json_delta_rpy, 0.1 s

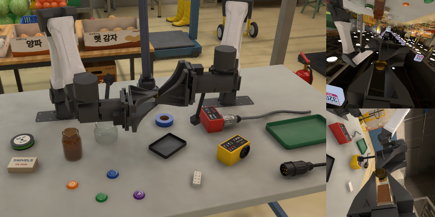R 346 -28 205, 1 100 -1, 4 1 100, 31. L 346 -16 203, -2 -100 3, 100 -2 2, 31. Camera 1136 -154 657, -84 16 -52, 18 98 2

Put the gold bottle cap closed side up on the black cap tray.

{"right": {"grip": 0.70}, "left": {"position": {"x": -0.2, "y": -0.4, "z": 0.3}, "grip": 0.35}}
